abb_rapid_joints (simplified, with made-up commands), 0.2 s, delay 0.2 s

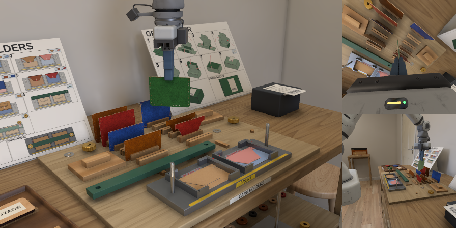R joints 0 31 96 0 53 -27, 618 -3 1004, 1 -1 -100, 45 -89 1, 0. Torso joints 524. Base. Camera 101 644 1191, 59 -74 -33, -79 -62 -2
MoveAbsJ [0.2,30.8,95.9,-0.4,52.9,-26.8], v10, fine, tool0;
g_MoveTo 0.3;
Set_torso [524.4];
Set_base [0.0,0.0,0.0];

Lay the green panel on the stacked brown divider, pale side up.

MoveAbsJ [-4.4,26.4,103.5,0.5,53.2,19.1], v200, fine, tool0;
g_MoveTo 0.0;
